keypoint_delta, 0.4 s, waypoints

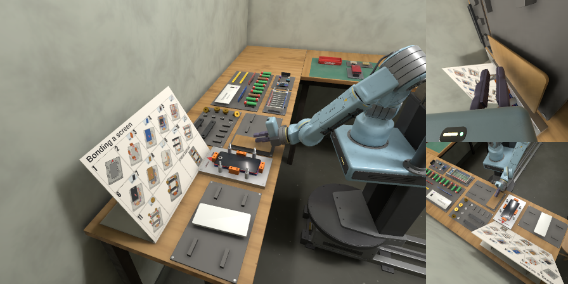R 162 584 794, -87 36 32, 34 93 -14, 13. Base. Camera 619, -2 60 80, 100 3 0

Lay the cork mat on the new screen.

R498509498500500501500500501 B500500500
